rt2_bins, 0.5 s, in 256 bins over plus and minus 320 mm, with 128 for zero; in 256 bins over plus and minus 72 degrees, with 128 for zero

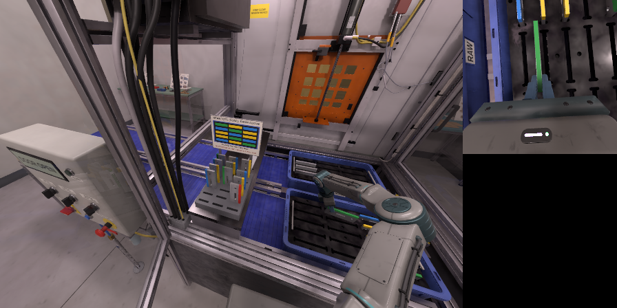R 660 -217 872, -3 -48 -88, -100 6 0, 9. Base. Head 16 35. Camera 7 174 1615, 78 23 -58, 28 -96 0

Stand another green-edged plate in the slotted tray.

0 124 126 130 110 129 128 255 128 128 128 128 128
